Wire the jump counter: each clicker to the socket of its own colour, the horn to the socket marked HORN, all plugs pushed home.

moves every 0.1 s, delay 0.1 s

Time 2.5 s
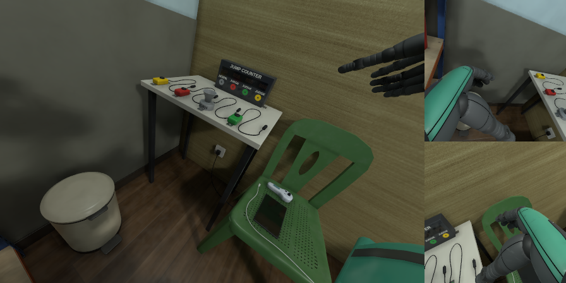C535 R578499335476558578595497531096t515488623i521606624m504606625r487607622l472604602e620507235 L450506285536554576591495460096t515512623i521394624m504394625r487393622l472396602e390519202 E465515

hold
R501497499 L501497499
R501492498e504496503 L501491498e502500505
R501485497501500501500e507489505 L501484498501500501500e504497506
R502479497e509480505 L502478498e505491503
R502477498e509475506 L502476497e506487501
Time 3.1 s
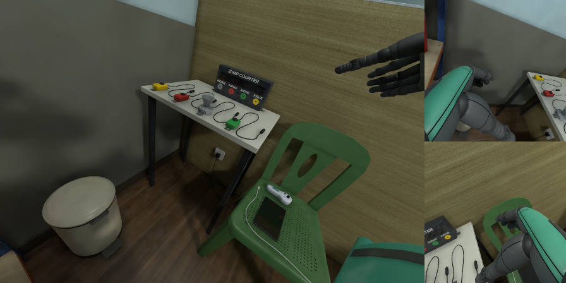C534 R576499336475557578595497532096t515488623i521606624m504606625r487607622l472604602e620510239 L449506287536553577592496460096t515512623i521394624m504394625r487393622l472396602e390523206 E465515

R501473499e508473507 L501472498e507485501
R500474500e507474507 L500474500e507484500
R499478500e506475506 L500478501500500500500e506485497
R499480500e506476505 L500480500e505485495
R500480500e506477505 L500479500e505485496
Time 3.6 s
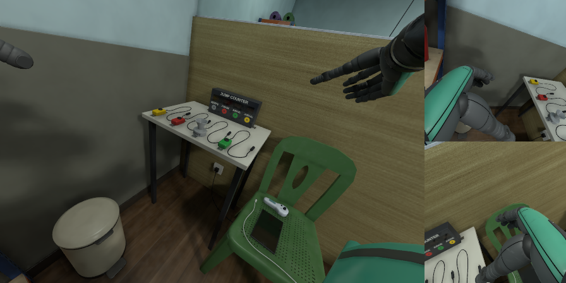C530 R570503345474558578594497534096t515488623i521606624m504606625r487607622l472604602e619514252 L444510293534553577592496461096t515512623i521394624m504394625r487393622l472396602e389533212 E465515

R500481500e505477505 L500480500e505485495
R500481501e505477505 L500481500e506485495
R500480501e505477506 L500480500e506485496
R500479500e505478506 L500480501e506484496
R499480500e504479506 L500480501e506485496
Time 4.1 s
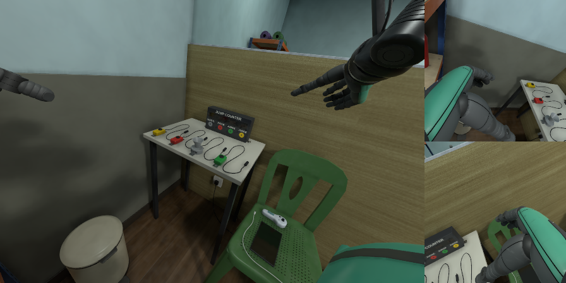C526 R564508353473558577594497534096t515488623i521606624m504606625r487607622l472604602e617517263 L439515299534553578593496462096t515512623i521394624m504394625r487393622l472396602e388540215 E465515

R499480501e503480507 L500480500e506486498
R499482501e503482507 L499481500e506487498
R500482501e503483508 L499482501e506488498
R499482501e503483508 L499482501e507489499
R499481501e502483509 L500482501e508490500
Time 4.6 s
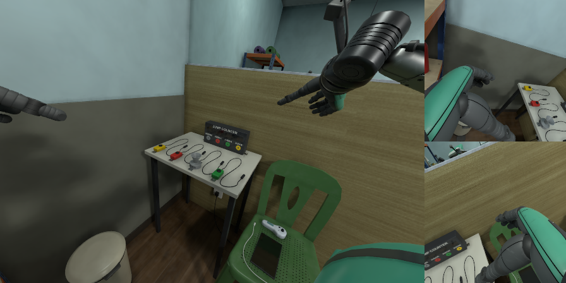C523 R559512359473558577594497535096t515488623i521606624m504606625r487607622l472604602e615521273 L434519305533553578593496463096t515512623i521394624m504394625r487393622l472396602e388547219 E465515

R499484501500500499500e502484509 L499485501500500499500e508492500
R499489501499500499500e502487507 L499490502e508496500
R499496501e501495507 L499496502e507503504
R499500501e500502505 Le505506505
hold
